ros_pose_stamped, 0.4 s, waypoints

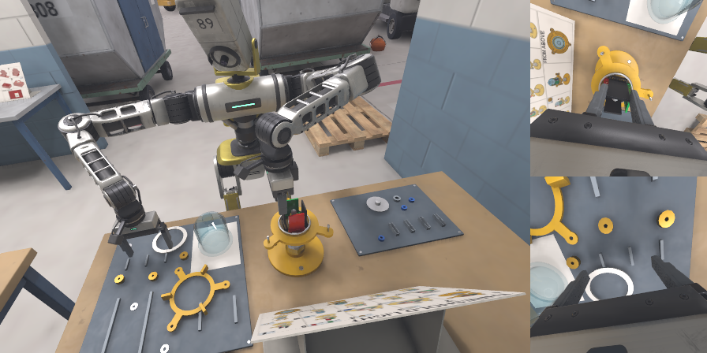R 395 -358 51, 9 1 -100, 1 -100 -1, 110. L 467 43 211, 0 0 -100, -100 0 0, 39. Base. Camera 928 -24 676, -78 6 -63, 16 98 -10
right_pose: {position: {x: 0.3951, y: -0.3577, z: 0.0510}, orientation: {x: -0.999, y: -0.002, z: -0.045, w: 0.006}}
right_gripper: {position: 0.1100}
left_pose: {position: {x: 0.4669, y: 0.0433, z: 0.2114}, orientation: {x: -0.707, y: 0.707, z: 0.000, w: 0.001}}
left_gripper: {position: 0.0387}
base: {forward: 0.0000, left: 0.0000, turn_left: 0.000}

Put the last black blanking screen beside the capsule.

right_pose: {position: {x: 0.3947, y: -0.3570, z: 0.0505}, orientation: {x: -0.999, y: -0.002, z: -0.043, w: 0.006}}
left_pose: {position: {x: 0.4692, y: 0.0449, z: 0.2054}, orientation: {x: -0.708, y: 0.705, z: 0.021, w: -0.018}}
left_gripper: {position: 0.0287}
base: {forward: -0.0006, left: 0.0000, turn_left: 0.000}
